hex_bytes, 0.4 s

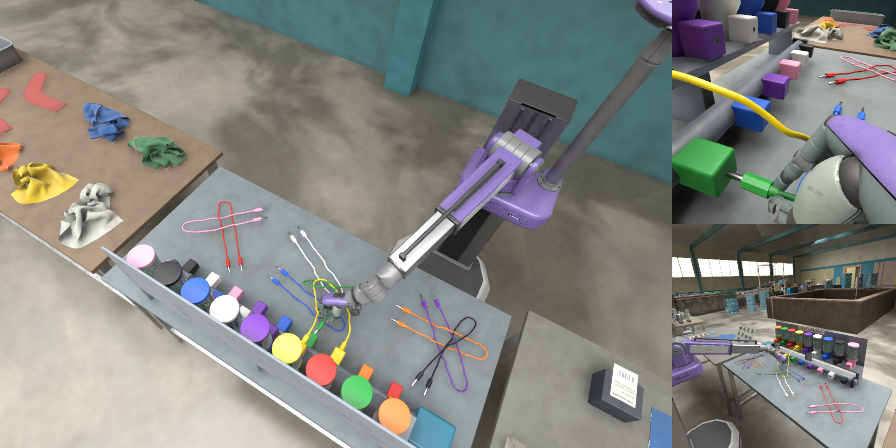R 28 1255 446, -28 84 -47, -86 -1 50, 0, tips 12 38 121, 17 53 120, 7 32 71, -8 29 66, -17 31 57. Base. Camera 1309, 5 83 56, 100 -6 0

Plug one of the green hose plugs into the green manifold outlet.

84C7DC8378037F47FBFF48108327E38117D37DC80080B7F38008008008008008007FD8017FD
